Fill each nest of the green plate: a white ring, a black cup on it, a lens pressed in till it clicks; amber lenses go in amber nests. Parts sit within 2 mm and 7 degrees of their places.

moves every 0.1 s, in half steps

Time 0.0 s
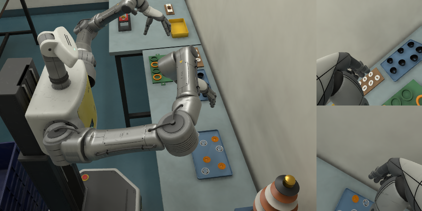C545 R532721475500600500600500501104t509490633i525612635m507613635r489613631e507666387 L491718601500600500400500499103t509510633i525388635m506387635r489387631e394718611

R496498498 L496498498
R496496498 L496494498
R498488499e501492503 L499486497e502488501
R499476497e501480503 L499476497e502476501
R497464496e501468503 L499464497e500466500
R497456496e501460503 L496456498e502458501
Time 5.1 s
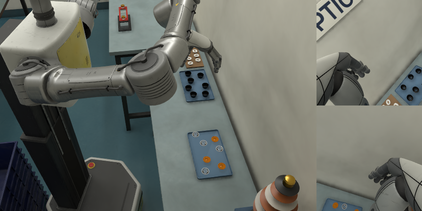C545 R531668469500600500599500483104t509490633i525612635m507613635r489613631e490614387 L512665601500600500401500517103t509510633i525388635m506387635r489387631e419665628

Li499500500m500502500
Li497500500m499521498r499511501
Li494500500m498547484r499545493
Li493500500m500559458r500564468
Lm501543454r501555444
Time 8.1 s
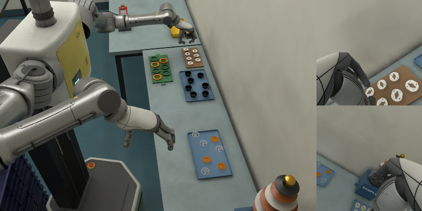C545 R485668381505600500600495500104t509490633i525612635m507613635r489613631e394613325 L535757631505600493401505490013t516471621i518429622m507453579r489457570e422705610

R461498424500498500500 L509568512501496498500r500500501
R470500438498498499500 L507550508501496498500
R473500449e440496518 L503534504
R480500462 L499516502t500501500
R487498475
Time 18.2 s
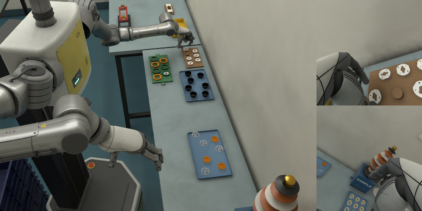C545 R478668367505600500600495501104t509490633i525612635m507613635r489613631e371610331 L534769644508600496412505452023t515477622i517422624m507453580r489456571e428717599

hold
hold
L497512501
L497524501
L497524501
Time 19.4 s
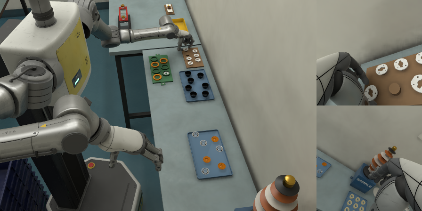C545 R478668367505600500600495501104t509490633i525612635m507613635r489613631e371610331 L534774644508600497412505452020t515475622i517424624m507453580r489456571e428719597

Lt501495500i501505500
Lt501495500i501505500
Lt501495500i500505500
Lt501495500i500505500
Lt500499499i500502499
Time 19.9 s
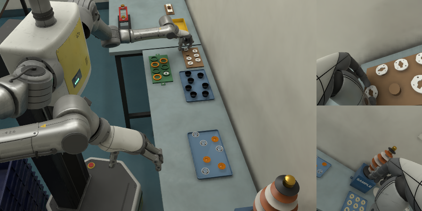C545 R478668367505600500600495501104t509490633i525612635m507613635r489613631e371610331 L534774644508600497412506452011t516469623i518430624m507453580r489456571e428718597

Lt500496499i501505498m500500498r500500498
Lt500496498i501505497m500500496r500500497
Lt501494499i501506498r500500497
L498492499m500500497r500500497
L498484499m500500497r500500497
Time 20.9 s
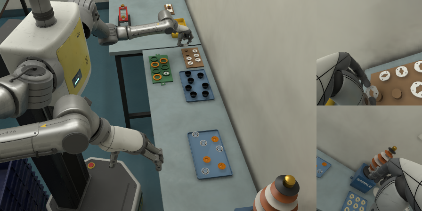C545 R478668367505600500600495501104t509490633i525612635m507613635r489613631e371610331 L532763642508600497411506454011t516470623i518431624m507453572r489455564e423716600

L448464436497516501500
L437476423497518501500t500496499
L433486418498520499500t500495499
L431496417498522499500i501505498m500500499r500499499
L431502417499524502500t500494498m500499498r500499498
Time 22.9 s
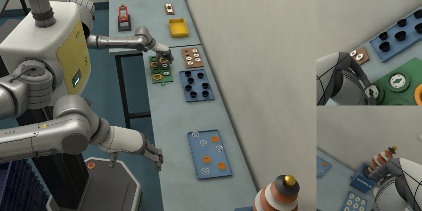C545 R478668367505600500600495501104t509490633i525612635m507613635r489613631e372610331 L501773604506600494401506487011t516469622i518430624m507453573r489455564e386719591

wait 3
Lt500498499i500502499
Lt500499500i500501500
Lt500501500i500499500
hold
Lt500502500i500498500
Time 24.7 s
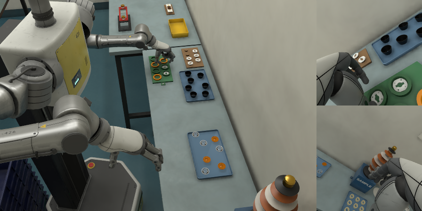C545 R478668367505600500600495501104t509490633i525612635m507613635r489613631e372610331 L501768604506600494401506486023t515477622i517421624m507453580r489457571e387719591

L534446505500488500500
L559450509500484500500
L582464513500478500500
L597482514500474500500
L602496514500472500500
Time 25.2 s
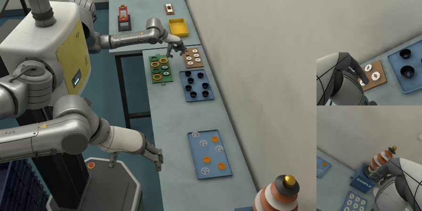C545 R478668367505600500600495501104t509490633i525612635m507613635r489613631e372610331 L520759607507600495405505468023t515477622i517421624m507453580r489457571e404723591

L595508513500474500500
L583520511502478501500
L563530509503484499500
L538538505501488498500
L517538502
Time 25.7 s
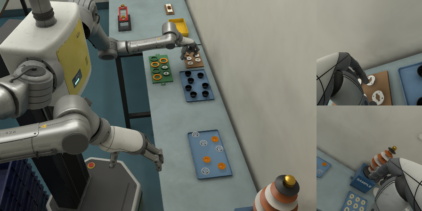C545 R478668367505600500600495501104t509490633i525612635m507613635r489613631e371610331 L538766609508600495412505454023t515477622i517421624m507453580r489457571e425729585

L506530501501496498500
L499516502
hold
L497502501
hold
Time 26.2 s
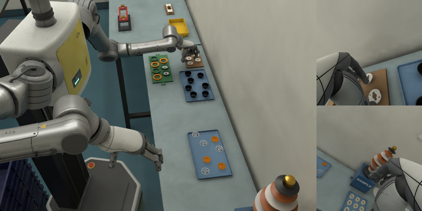C545 R478668367505600500600495501104t509490633i525612635m507613635r489613631e371610331 L538769609508600496412505453023t515477622i517421624m507453580r489457571e426730582

hold
hold
L500512500
L500524500
L499524502
L499514502
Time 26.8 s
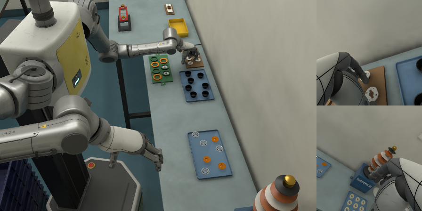C545 R478668367505600500600495501104t509490633i525612635m507613635r489613631e371610331 L538773609508600496412505453023t515477622i517421624m507453580r489457571e426731581

L499506502
hold
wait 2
Lt501496500i501504500
L498500499t501495500i501506500
Lt501495500
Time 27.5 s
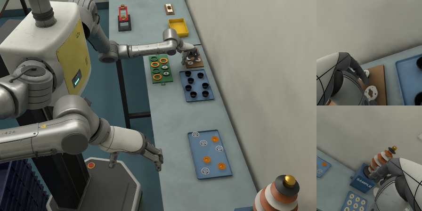C545 R478668367505600500600495501104t509490633i525612635m507613635r489613631e371610331 L538774609508600496412506453019t516474622i518425624m507453580r489457571e426731581

Lt501495500i500505500
Lt501495500i500505500
Lt501495500i501505500
Lt500499500i500501500
Lt500497499i500503498m500500499r500500499
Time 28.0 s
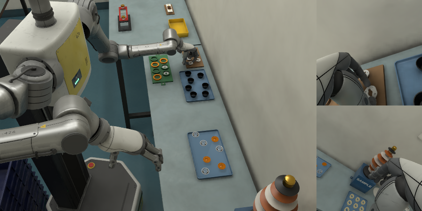C545 R478668367505600500600495501104t509490633i525612635m507613635r489613631e371610331 L538774609508600496412506453011t516469623i518430624m507453580r489457571e426731581

Lt500496498i500505497m500500496r500500497
Li501505498
L499496502m500500496r500500497
L497488501t500497500i500504499m500500497r500500497
L497478501m500500497r500500497
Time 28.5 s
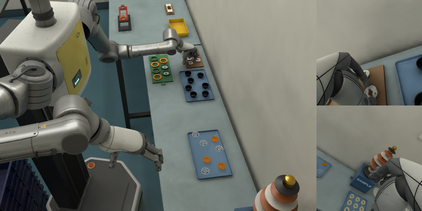C545 R478668367505600500600495501104t509490633i525612635m507613635r489613631e371610331 L538773609508600496412505453011t516469622i518430624m507453575r489457567e426731581

L497466501m500499498r500499498
L492454502500502500500t500496499
L479446505500506500500
L456450510500510500500
L431458515500514500500
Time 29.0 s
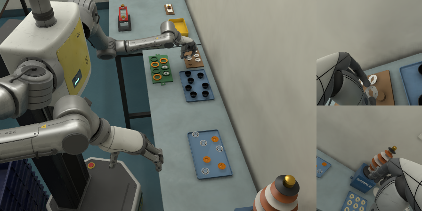C545 R478668367505600500600495501104t509490633i525612635m507613635r489613631e371610331 L534762610508600496410506456011t516469623i518430624m507452573r489456565e422728586

L412472520499518502500
L402486522499522502500
L399498523499522502500t501495499i501504499r500499499
L402510522498520499500i501505498m500500499
L413520519498518499500t501494498m500500498r500499498
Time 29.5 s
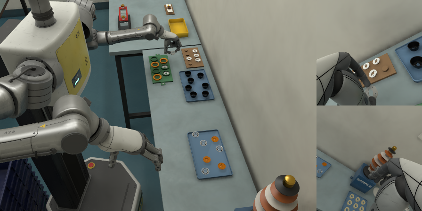C545 R478668367505600500600495501104t509490633i525612635m507613635r489613631e371610331 L510759615507600495404505473011t516469623i518430624m507452573r489455565e397719595

L431532515498514499500i501506498r500500498
L451538510499510502500t500496499i500504499
L472542505499506502500r500501500
L487536502500504500500m500500501r500500501
L497524501m500500502r500500502
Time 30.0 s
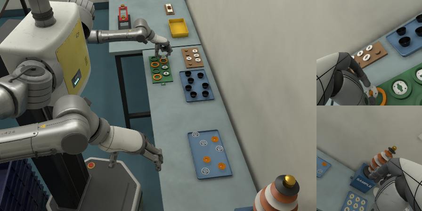C545 R478668367505600500600495501104t509490633i525612635m507613635r489613631e372610331 L499769617507600494402505481011t516469623i518430624m507452571r489455563e387716595

L497514501
hold
hold
hold
L499506502
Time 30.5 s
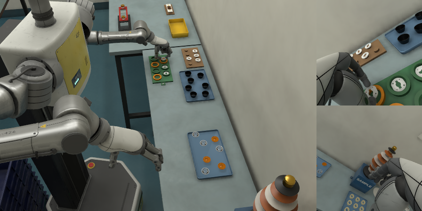C545 R478668367505600500600495501104t509490633i525612635m507613635r489613631e372610331 L499771618507600494402506481011t516469623i518430624m507452573r489455565e387716594

L501514503
L499514502
L500510500
L498504499
hold
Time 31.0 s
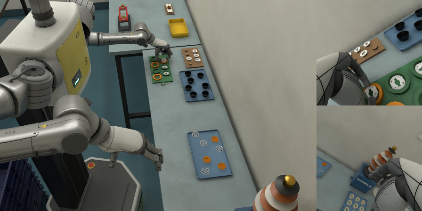C545 R478668367505600500600495501104t509490633i525612635m507613635r489613631e372610331 L499774618507600494402506481011t516469623i518430624m507452573r489455565e387717593

hold
Lt500498499i500502499
Lt500499500i500501500
Lt500501500i500499500
hold
Lt500502500i500498500
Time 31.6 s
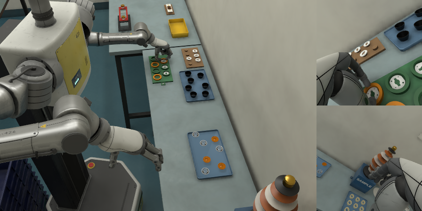C545 R478668367505600500600495501104t509490633i525612635m507613635r489613631e372610331 L499773618507600494402506481012t516470623i518429624m507452573r489455565e387717593

Lt499504500i499496500m500500503r500501503
Lt499507500i499493500m500501505r500501504
Li499494499m500501505r500501505
Lm500500504
hold
Lr500500501
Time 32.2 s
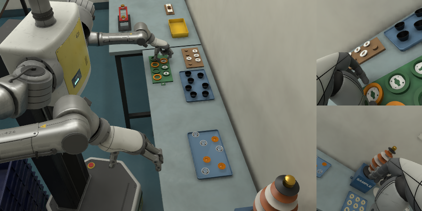C545 R478668367505600500600495501104t509490633i525612635m507613635r489613631e372610331 L499773618507600494402506481023t515477623i517422623m507453580r489456570e387717593

Lm500500501
L497494501
L497486501
L502472501500504500500
L504456500500510500500
L518448501500518500500
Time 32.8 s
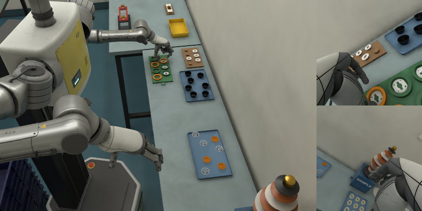C545 R478668367505600500600495501104t509490633i525612635m507613635r489613631e372610331 L500768618506600494401506484023t515477623i517422623m507453580r489456571e387714597

L538448505500528500500
L556456505499536502500
L562470507497538501500
L563484505498540499500
L562490507498540499500e583466536
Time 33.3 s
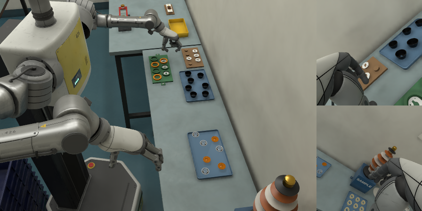C545 R478668367505600500600495501104t509490633i525612635m507613635r489613631e372610331 L513759619504600492401505515023t515477623i517422623m507453580r489456571e401700612

L561494506500540500500
R496500500 L562498504500538500500
L563506505501538498500
L567516507501538498500
L559526505500536500500
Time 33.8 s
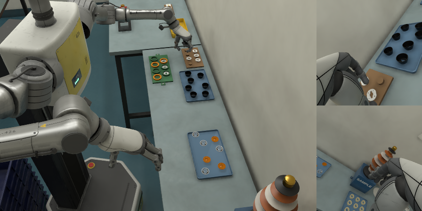C545 R478668367505600500600495501104t509490633i525612635m507613635r489613631e371610331 L530761620501600491412505548023t515477623i517422623m507453580r489456571e427697615

L544534503500528500500
L525534500501520498500
L510528499501510498500
L498516499
hold
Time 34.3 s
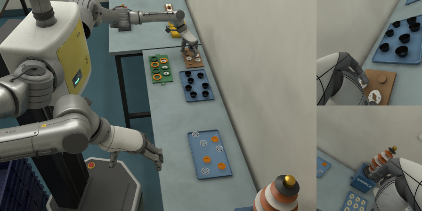C545 R478668367505600500600495501104t509490633i525612635m507613635r489613631e371610331 L537769620500600491421506561023t515477623i517422623m507453580r489456571e441699611

L497500501502500501500
hold
hold
L501504498
L503510499
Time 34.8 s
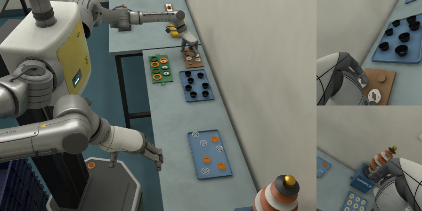C545 R478668367505600500600495501104t509490633i525612635m507613635r489613631e371610331 L537770620499600491421505561023t515477623i517422623m507453580r489456571e442699610

L500516500
L500518500
L498514499
L498508499
hold
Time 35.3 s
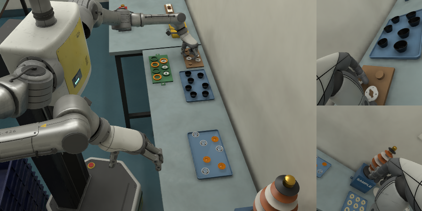C545 R478668367505600500600495501104t509490633i525612635m507613635r489613631e371610331 L537774621499600491421505561023t515477623i517422623m507453580r489456571e444701609

L498500499
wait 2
Lt500498500i500502500
Lt501495499i501505500
hold
Lt501495500i501505500
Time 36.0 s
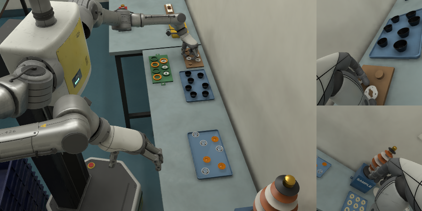C545 R478668367505600500600495501104t509490633i525612635m507613635r489613631e371610331 L537774621500600491421505561016t516473622i518426623m507453580r489456571e444701608

Lt500496500i500505500
Lt500496500
Lt500496500i500505500
Lt500499500i500501500
Lt500497499i501504498m500500498r500500499
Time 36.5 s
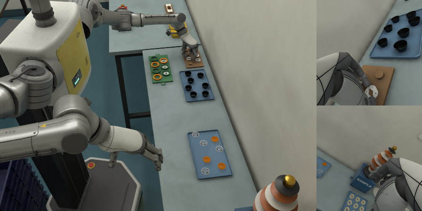C545 R478668367505600500600495501104t509490633i525612635m507613635r489613631e371610331 L537774621500600491421505561011t516469622i518430624m507453580r489456571e444701608

Lt500496499m500500496r500500497
L498498499t500495499i501505498
L498490499m500500497r500500497
L498482499m500500497r500500497
L496466498m500500497r500500497
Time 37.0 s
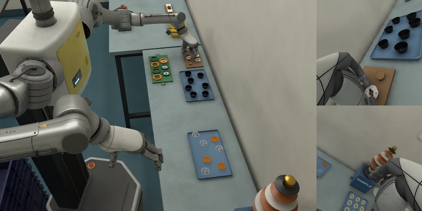C545 R478668367505600500600495501104t509490633i525612635m507613635r489613631e371610331 L537772621499600491421505561011t516469622i518430623m507453575r489456566e443700609

L491454495500498500500t500496499i500504499m500500497r500500497
L479446484500492500500t500497499i500503499r500499498
L460446469500486500500
L439456449498482499500r500499501
L422468435498476499500m500500501
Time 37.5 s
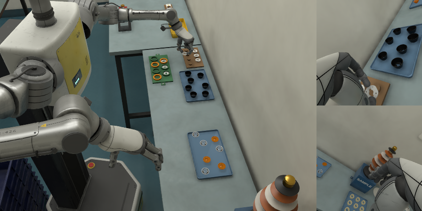C545 R478668367505600500600495501104t509490633i525612635m507613635r489613631e371610331 L528760613500600492415505552011t516469622i518430624m507453572r489455564e427697615

L412482427498472499500t500496499
L409490424498470499500i501504499m500499500
L410496422498468499500t501495499i501505499m500500499r500500499
L412502423498468499500i501505498m500500498r500500498e390548447
L412510423498470499500m500500498e396562428
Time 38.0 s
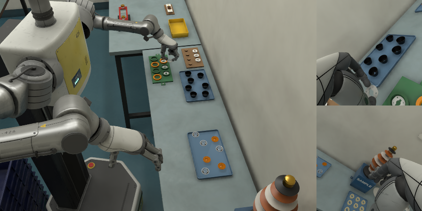C545 R478668367505600500600495501104t509490633i525612635m507613635r489613631e371610331 L506758594503600492404505527011t516469622i518430624m507453572r489455564e396701610

L415516427500472500500i501506498m500499498r500499498
L425524437500476500500
L438534451499480502500
L459542466497486501500
L476544480499492502500
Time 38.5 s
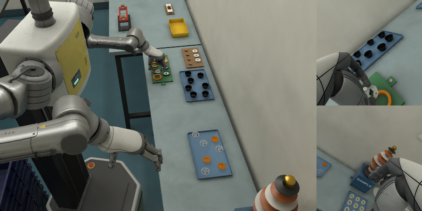C545 R478668367505600500600495501104t509490633i525612635m507613635r489613631e372610331 L490766581505600492401505509012t516469622i518431624m507452570r489454562e377714591

L489536492t501496499i500504499
R499498502 L496524498500500500500i500503499m500501501r500501501
L499512502m500501502r500501502
hold
Lm500500502
hold
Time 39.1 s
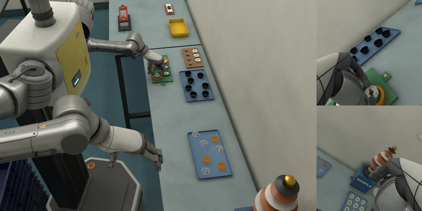C545 R478668367505600500600495501104t509490633i525612635m507613635r489613631e371610331 L490770580505600493401505509011t516469622i518430624m507452573r489455564e376716587

hold
hold
L499500502
L501500503
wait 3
L499508502
L498516504
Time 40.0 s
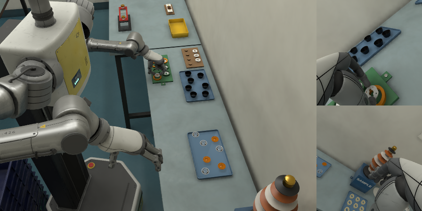C545 R478668367505600500600495501104t509490633i525612635m507613635r489613631e371610331 L490771580505600493401505509011t516469622i518430624m507452573r489455564e376717587

L497516501
L497510501
hold
L499502502
hold
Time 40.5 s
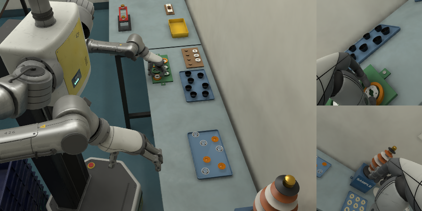C545 R478668367505600500600495501104t509490633i525612635m507613635r489613631e371610331 L490774581505600493401505509011t516469622i518430624m507452573r489455564e376717587

hold
Lt500497499i500503499r500500501
Lt500499500i500501500
Lt500501500i500499500r500500499
Lr500500499
Lt500502500i500498500
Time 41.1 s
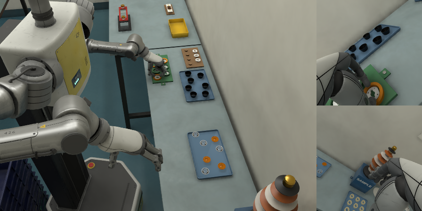C545 R478668367505600500600495501104t509490633i525612635m507613635r489613631e371610331 L490774581505600493401505509012t516470622i518430624m507452573r489455564e376717587

hold
Lt499504500i499497500
Lt499508500i499493500m500500502r500501502
Lt498509500i499493499m500501504r500501505
Lt499508500i500496499m500501505r500501506
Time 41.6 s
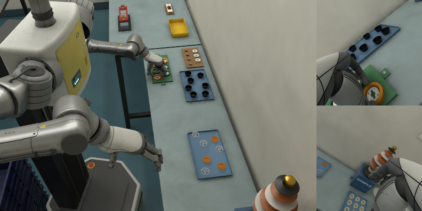C545 R478668367505600500600495501104t509490633i525612635m507613635r489613631e371610331 L490774581505600493401505509023t515477622i517422624m507453576r489456567e376717587

Lt499506500m500500505
Lt500501500r500500503
L498498499t501497500
L498490499
L500480500
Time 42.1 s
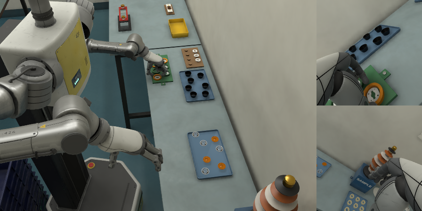C545 R478668367505600500600495501104t509490633i525612635m507613635r489613631e371610331 L490773580505600493401505509024t515478622i517422623m507453580r489456571e376717587

L504464505
L511452508500502500500
L532448522500504500500
L554452534500506500500
L578460549500506500500e580482559
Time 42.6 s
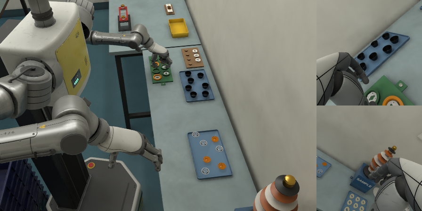C545 R478668367505600500600495501104t509490633i525612635m507613635r489613631e371610331 L498761586504600493401505512023t515477622i517422623m507453580r489456571e382713595

L590472556498508499500e594480558
L596482559498510499500e598476553
L597488560500510500500
L596494559501510498500
L596498559501510498500
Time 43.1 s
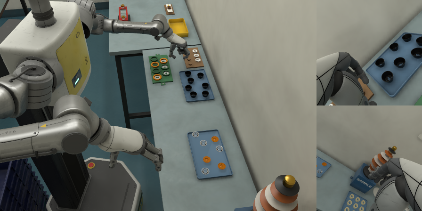C545 R478668367505600500600495501104t509490633i525612635m507613635r489613631e371610331 L524758601503600492402505521023t515477622i517422623m507453580r489456571e408706609

L593504559501510498500
L594508558501510498500
L585518553501508498500
L575524545501506498500
L554534534503504499500
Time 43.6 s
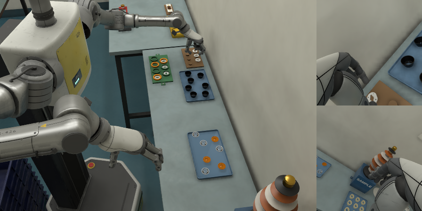C545 R478668367505600500600495501104t509490633i525612635m507613635r489613631e371610331 L547763614503600491404506528023t515477622i517422623m507453580r489456571e435702610

L534538521503504499500
L515534510
L504522502
L498512499
hold
